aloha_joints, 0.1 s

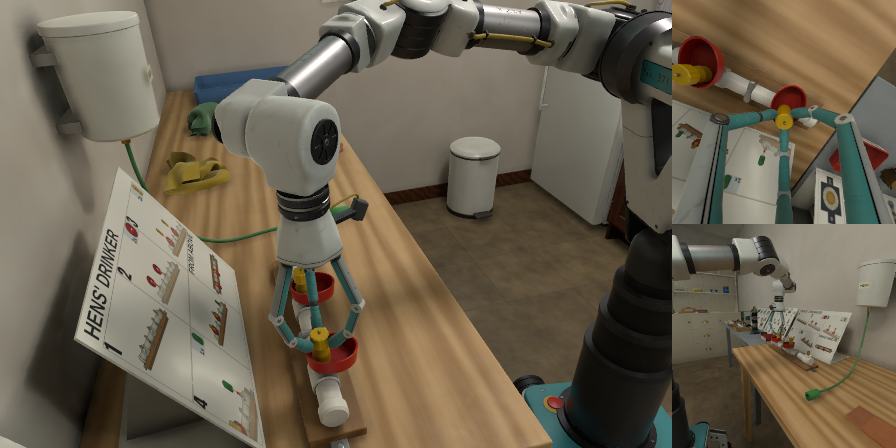R joints 110 -5 -114 55 -63 78 138, 600 170 111, 0 0 -100, -11 99 0, 23, tips 0 -18 199, 17 9 199, -15 9 199. Torso joints 273. Base. Camera 573 650 587, -1 -85 -53, -100 5 -6
[1.928, -0.092, -1.996, 0.965, -1.104, 1.363, 2.417, 0.13, 0.000, -0.018, 0.199, 0.017, 0.009, 0.199, -0.015, 0.009, 0.199, 0.273, 0.000, 0.000, 0.000]

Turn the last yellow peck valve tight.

[1.927, -0.091, -1.995, 0.965, -1.104, 1.364, 2.464, 0.14, 0.000, -0.019, 0.199, 0.018, 0.010, 0.199, -0.015, 0.009, 0.199, 0.273, 0.000, 0.000, 0.000]
